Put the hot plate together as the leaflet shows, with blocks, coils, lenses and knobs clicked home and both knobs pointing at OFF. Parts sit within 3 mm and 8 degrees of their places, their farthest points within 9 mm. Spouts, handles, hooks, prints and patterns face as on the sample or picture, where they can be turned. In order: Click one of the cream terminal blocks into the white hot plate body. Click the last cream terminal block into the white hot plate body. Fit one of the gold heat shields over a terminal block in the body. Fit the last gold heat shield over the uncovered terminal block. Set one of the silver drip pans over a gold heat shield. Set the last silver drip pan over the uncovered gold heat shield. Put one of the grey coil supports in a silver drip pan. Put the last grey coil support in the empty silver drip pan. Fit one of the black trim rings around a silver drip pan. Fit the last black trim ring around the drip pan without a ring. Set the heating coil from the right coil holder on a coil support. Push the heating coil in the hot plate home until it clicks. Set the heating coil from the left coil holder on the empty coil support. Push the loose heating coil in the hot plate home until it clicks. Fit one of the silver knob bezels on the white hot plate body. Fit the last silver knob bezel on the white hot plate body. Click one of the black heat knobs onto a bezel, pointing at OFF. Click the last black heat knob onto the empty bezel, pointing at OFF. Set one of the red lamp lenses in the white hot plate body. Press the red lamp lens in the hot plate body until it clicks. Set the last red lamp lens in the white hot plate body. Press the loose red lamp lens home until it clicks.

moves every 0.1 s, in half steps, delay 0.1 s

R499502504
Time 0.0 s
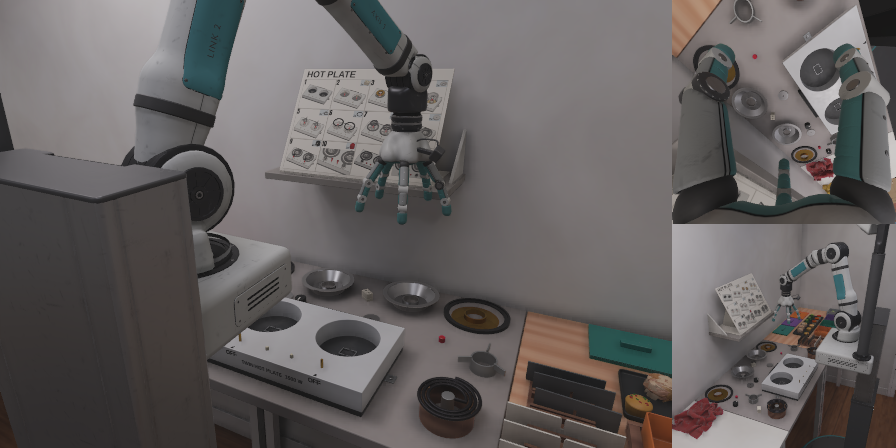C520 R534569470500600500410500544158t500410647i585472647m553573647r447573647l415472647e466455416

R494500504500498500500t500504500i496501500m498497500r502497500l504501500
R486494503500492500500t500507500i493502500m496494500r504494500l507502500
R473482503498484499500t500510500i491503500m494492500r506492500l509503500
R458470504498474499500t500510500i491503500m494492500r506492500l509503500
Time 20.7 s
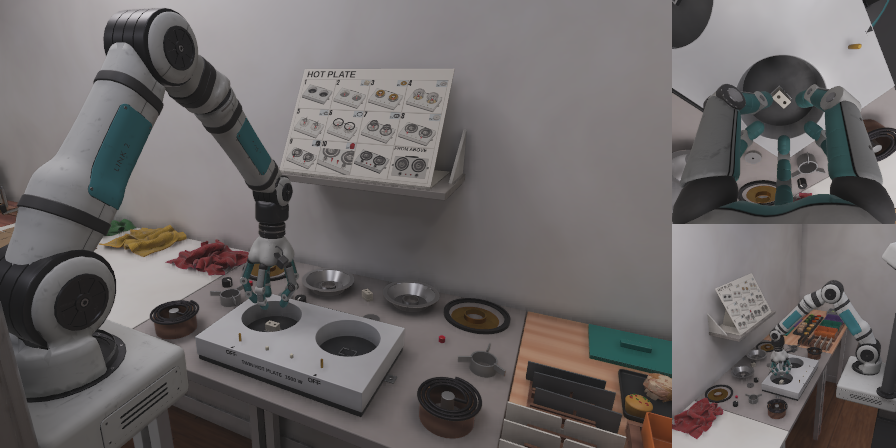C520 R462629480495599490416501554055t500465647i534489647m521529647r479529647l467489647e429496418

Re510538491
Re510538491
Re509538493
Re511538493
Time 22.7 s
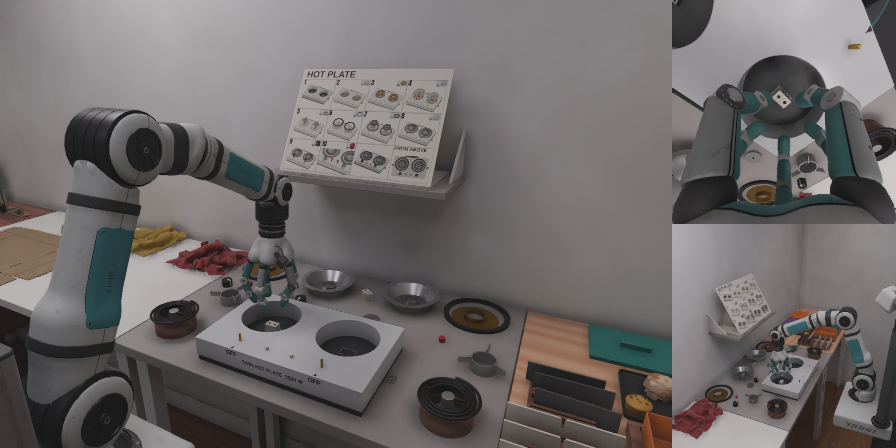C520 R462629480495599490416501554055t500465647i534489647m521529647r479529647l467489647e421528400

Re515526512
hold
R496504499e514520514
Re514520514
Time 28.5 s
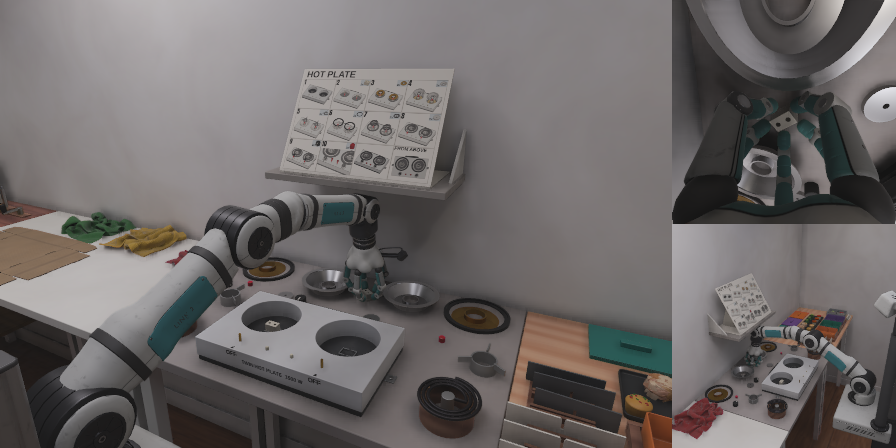C520 R520649525507599513411512456035t500475647i524492647m515521647r485521647l476492647e452573434

Rt500505500i494501500m497496500r503496500l506502500
Rt500505500i499500500m497496500r503495500l501500500
Rt500505500i500499499m497495500r503495500l501500499
Rt500505500m497495500r504495500
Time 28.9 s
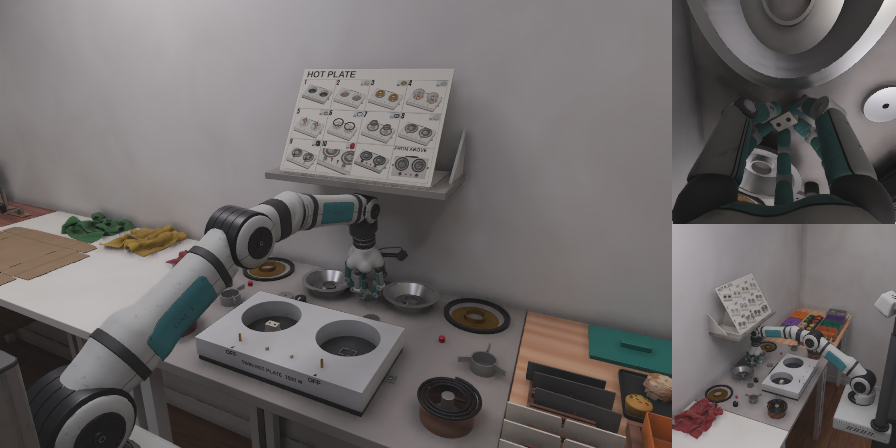C520 R520649525507599513411512456024t500481647i522494648m512517647r488517647l478493648e452573434

Rt500501499i495501498m499498499r502498499l505501498
Rt500510494i483506492m492489492r508489492l517505492
Rt500518488i473509484m486480483r515479483l527509483
Rt500523484i467511477m482475477r518474476l533511476
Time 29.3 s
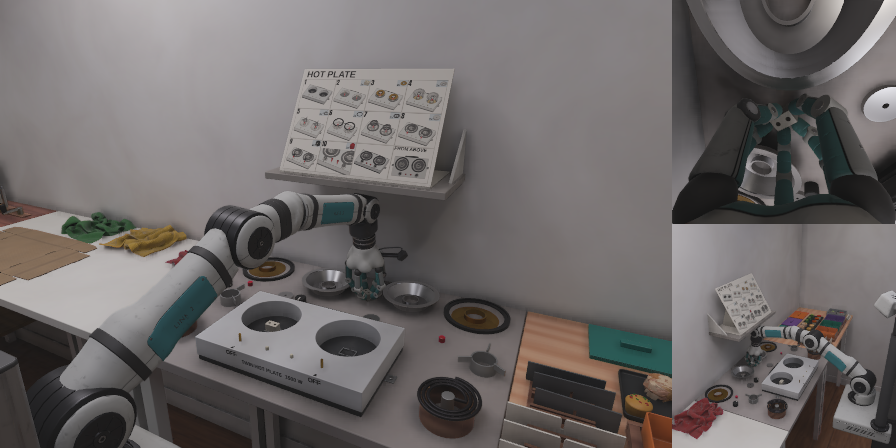C520 R520649525507599513411512456020t500483647i522493647m510515647r490515648l478493647e452573434

Rt500522486i468510478m484475479r516475478l532510477
R494496493503502499500i468509478m485475480r515475479l532509478
R493492491505504498500m486475480r514475479
R491484479509512499500
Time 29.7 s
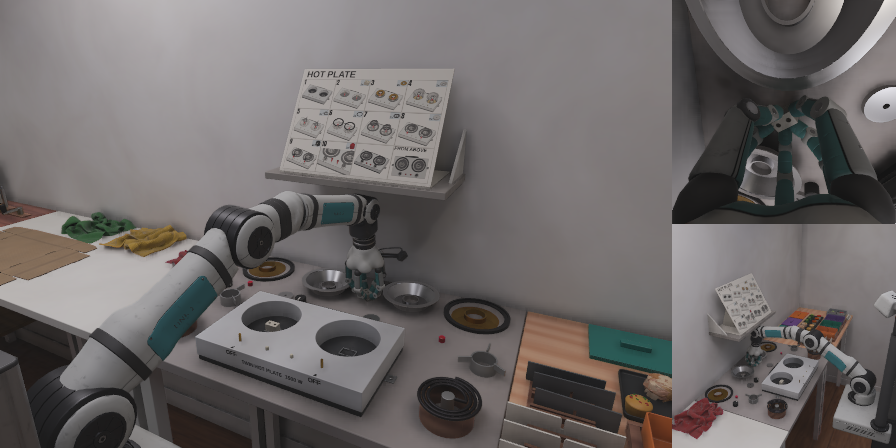C520 R520649525507599514411512457015t500485646i520495646m508514645r492514646l480494646e452572433

R485480465513524499500
R483476449515538501500
R481472437510554508500t500521486i468508478m487475480r513474479
R483470432503566514500
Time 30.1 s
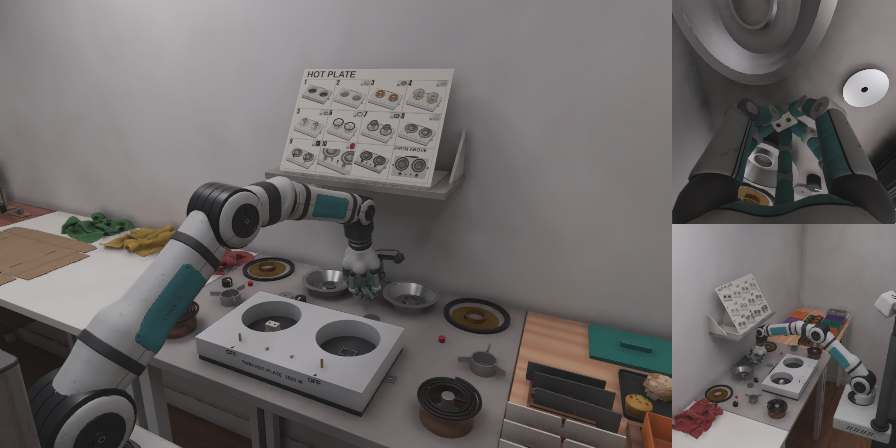C520 R518645519511597521404516475015t500485646i520495646m508514645r492513645l480494646e448559425

R486470435497570518500
R486470439493570519500
R487472442492570516500
R487472442491572514500m488474480r512474480l532508479
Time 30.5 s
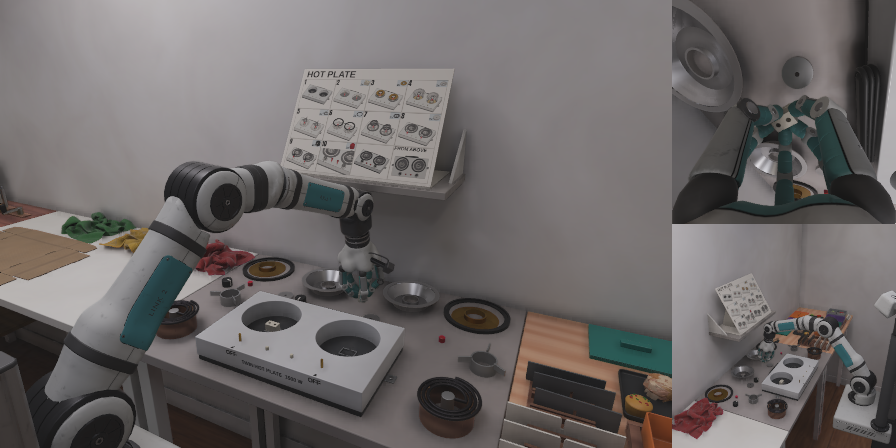C520 R515639506509598517402505520015t500485646i520494646m508513645r492513645l480494646e444550416

R488472440491572514500
R487474442491572512500
R486474439490572509500
R487476438491574507500t500522485m489474480r511473480l532509478
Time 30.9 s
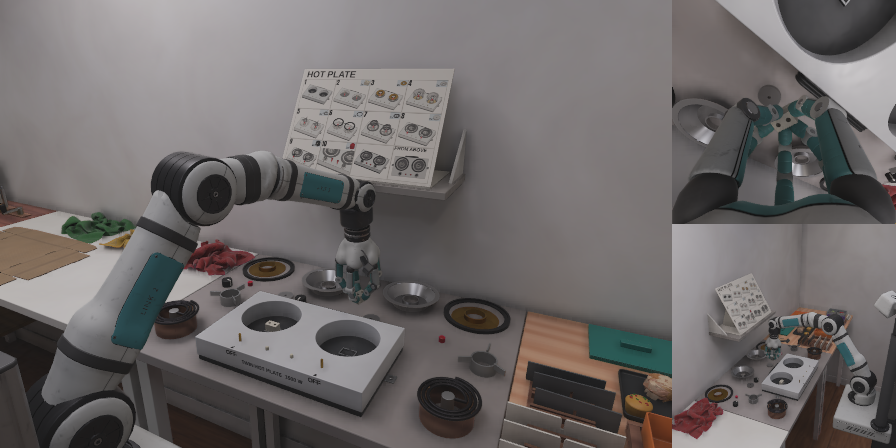C520 R513632491505600506432499573015t500485646i520494646m508513645r492513645l480494646e441545410

R486480435492574505500
R484482434490572503500
R482486434491574501500
R482492434492572499500
